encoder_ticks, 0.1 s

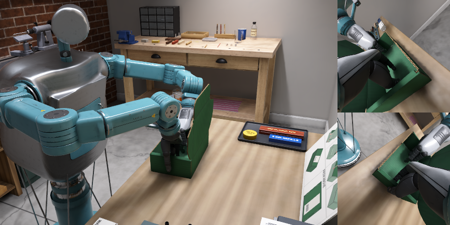R joints 105 26 -92 85 100 -73 -36, 544 -90 28, 7 -33 -94, -3 94 -34, 1, tips 15 37 123, 16 61 123, 6 45 63. L joints 88 34 -74 95 92 -64 -32, 535 61 18, 10 0 -100, -6 100 -1, 20, tips 15 -22 125, 15 -71 126, 6 -44 74. Torso joints 201. Base. Camera 884 -814 563, -39 83 -40, 91 41 -4
3248,2342,1001,3017,3183,1214,1644,1,15,37,123,16,61,123,6,45,63,3046,2437,1212,3133,3097,1324,1679,20,15,-22,125,15,-71,126,6,-44,74,201,0,0,2048

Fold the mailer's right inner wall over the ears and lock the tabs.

3249,2339,1001,3011,3186,1209,1640,0,19,66,111,19,43,116,6,45,63,3024,2439,1208,3124,3097,1341,1661,16,17,-26,125,14,-72,126,6,-44,74,200,0,0,2048
